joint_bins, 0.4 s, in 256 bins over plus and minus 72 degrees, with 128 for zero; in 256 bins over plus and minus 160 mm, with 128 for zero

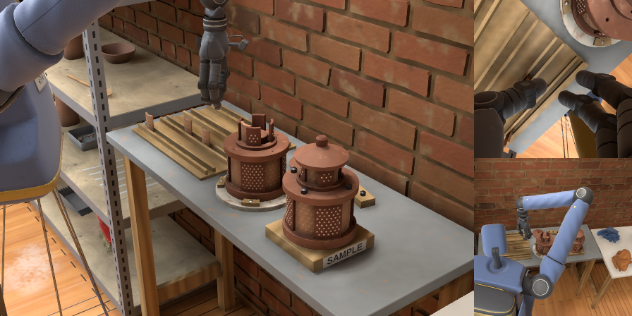R joints 129 17 -115 122 -61 27 -48, 583 17 197, -2 -3 -100, -50 -87 3, 25, tips 0 -19 177, 15 38 178, -15 18 178. Torso joints 605. Base. Camera 332 -1576 826, 16 88 -45, 98 -20 -3

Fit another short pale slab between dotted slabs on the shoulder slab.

118 114 128 123 132 122 134 42 128 128 128 128 128 128 128 128 128 128 128 128 128
